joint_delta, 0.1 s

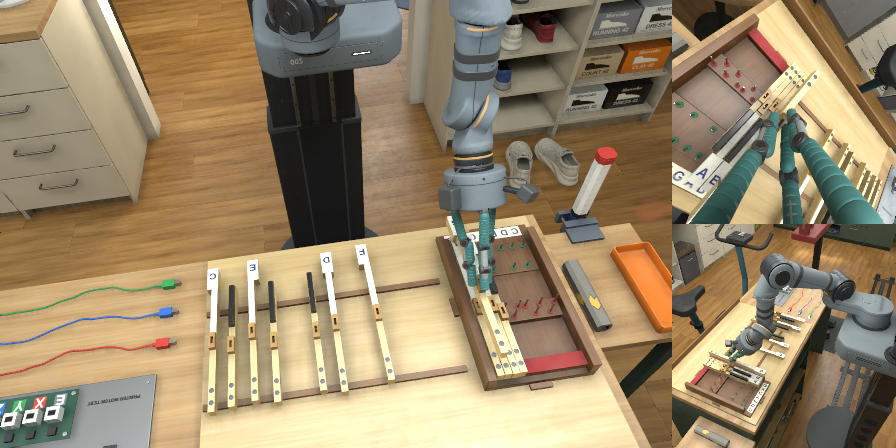R joints -2 -47 58 119 62 -39 98, 588 246 138, 58 1 -82, 82 -1 58, 16. Torso joints 960. Camera 1039 -20 893, -64 3 -77, 13 99 -7

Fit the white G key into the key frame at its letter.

R445541518449548509453497
